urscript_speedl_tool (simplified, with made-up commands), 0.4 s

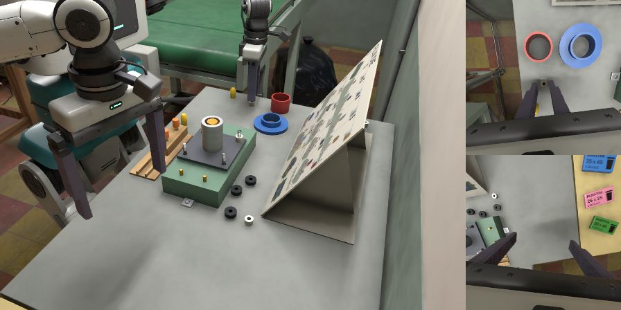R -162 390 427, 0 100 0, -66 0 -75, 128. L 71 538 1010, 0 100 0, -25 0 -97, 28. Base. Camera 577, 1 61 79, 100 -2 0

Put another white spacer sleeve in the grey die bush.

right: speedl(in_tool([0.000, 0.000, 0.000, 0.00, 0.00, 0.00]), a=5)
right: rq_move(0)
left: speedl(in_tool([-0.002, 0.004, 0.044, 0.00, 0.00, 0.00]), a=5)
left: rq_move(200)
set_base([0.000, 0.000, 0.000])
